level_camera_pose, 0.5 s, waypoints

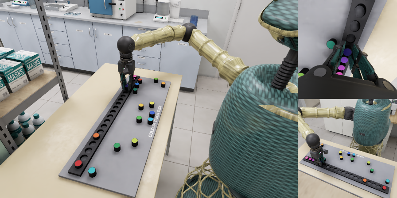R -97 572 884, 0 100 0, -97 0 24, 22. Camera 1486, 3 60 80, 100 -4 0
R476643471500600500403500524022

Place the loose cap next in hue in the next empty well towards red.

R476645471500600500403499524000
